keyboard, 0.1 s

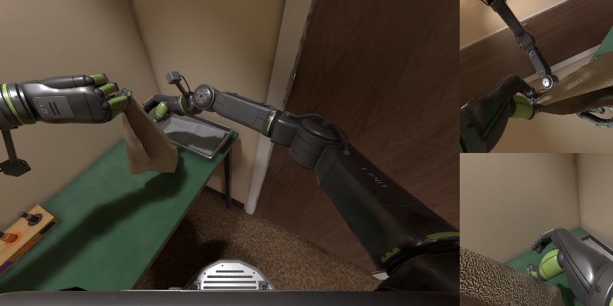R -262 388 425, -75 51 -43, -50 -1 86, 32, tips 15 23 124, 23 70 126, 7 71 125, -10 40 66, -22 40 59. L -223 229 328, 24 32 92, -97 -1 25, 0, tips 15 -41 124, 25 -50 126, 6 -52 125, -10 -43 56, -22 -42 51. Base. Head 0 52. Camera 554, 0 79 62, 100 0 0

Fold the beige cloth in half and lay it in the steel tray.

R> d6 r1 w5
